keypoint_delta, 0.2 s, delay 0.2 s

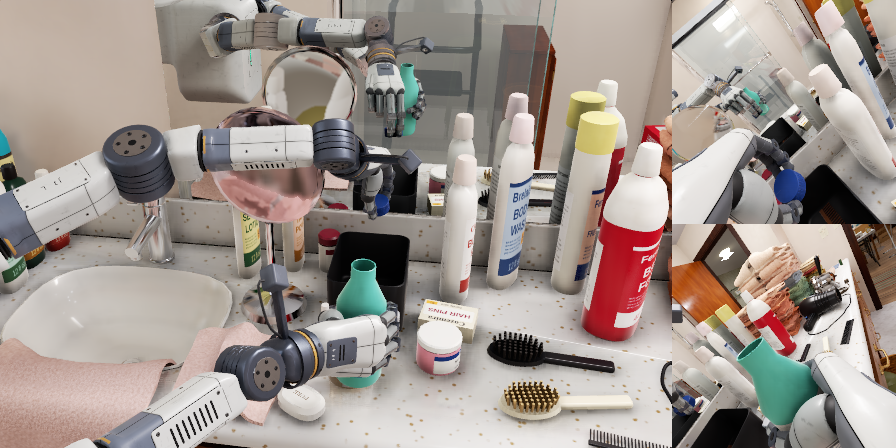R 33 541 732, 12 31 94, 99 0 -13, 33, tips 16 25 122, 21 84 127, 4 63 125, -12 77 122, -28 81 109. L 66 507 983, 10 96 25, -34 27 -90, 30, tips 15 -23 124, 24 -68 125, 6 -67 125, -10 -43 56, -22 -41 51. Camera 716, 0 49 87, 100 0 0

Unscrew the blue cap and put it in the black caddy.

R500531500514501498484501502t502530491i500491501m500487494r500498499l501495501 L500531500505497513495505487t501482495i498510498m500508497r500500500l501501501
